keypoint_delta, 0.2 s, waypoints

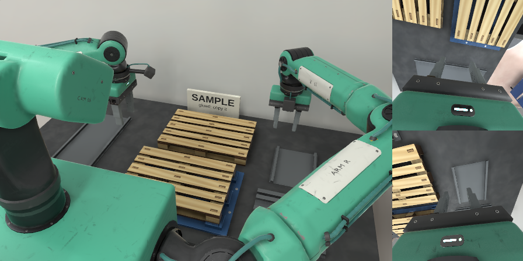R 262 602 822, 0 100 0, 95 0 -30, 45. L -217 555 819, 1 100 0, -30 0 -95, 60. Base. Camera 731, -1 60 80, 100 1 0

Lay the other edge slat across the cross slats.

R500500500 L488498504498499500498499500 B500500500
